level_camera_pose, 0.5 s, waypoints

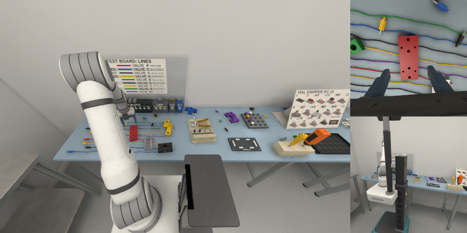R -320 625 542, 1 100 -1, 96 0 27, 72. Base. Head -90 46. Camera 738, 0 72 70, 100 0 0
R420656385501600499596500527072 B500500500 E500500

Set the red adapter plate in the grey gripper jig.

R421680384500600500598500522072 E501500
